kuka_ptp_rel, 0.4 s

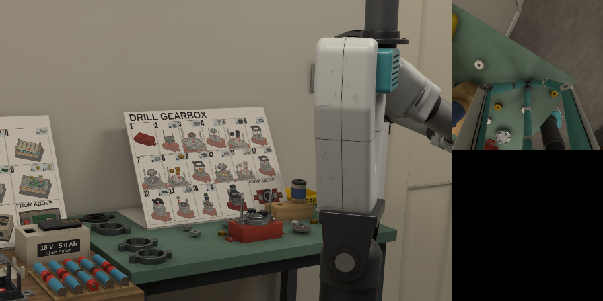R joints -56 35 73 108 -115 101 4, 88 -629 14, 0 0 -100, -76 65 0, 14, tips 0 -14 199, 12 7 199, -11 6 199. Torso joints 385. Base. Camera -153 1188 500, 30 -94 -18, -95 -31 4

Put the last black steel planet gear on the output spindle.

PTP_REL {A1 -0.24, A2 4.03, A3 4.91, A4 6.47, A5 5.01, A6 7.63, A7 8.38}
GRIP(0.0)
